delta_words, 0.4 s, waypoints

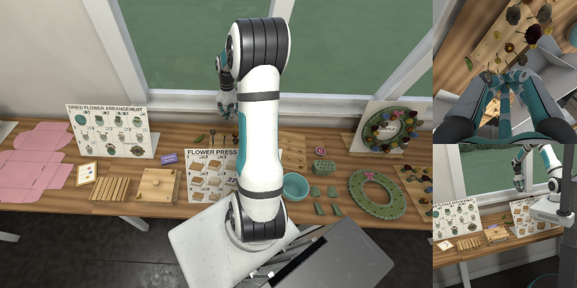R 55 667 634, 7 99 -14, -23 -12 -97, 3, tips 0 -8 145, 13 -5 145, 10 9 145, -4 6 148, -9 -3 147. Base. Camera 943, 0 82 58, 100 0 0

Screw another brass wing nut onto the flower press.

R left 140 down 44 near 12 ccw 18 tipleft 5 close 3t500507496i490504494m491492493r510486489l515505490 B500500500
